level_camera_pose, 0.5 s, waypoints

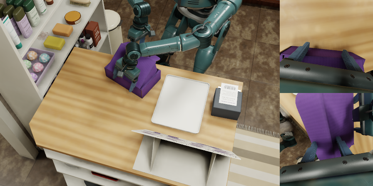R -62 1091 1030, -16 97 -20, -60 -25 -76, 57. L -131 1170 888, -29 95 -8, -74 -17 65, 95. Base. Camera 2051, -4 82 58, 100 4 0
R485773507484597480440475424057 L467792472471595492426483565095 B500500500

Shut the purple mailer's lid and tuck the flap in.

R482779504465582455449443436047 L467793472471595492426483565095
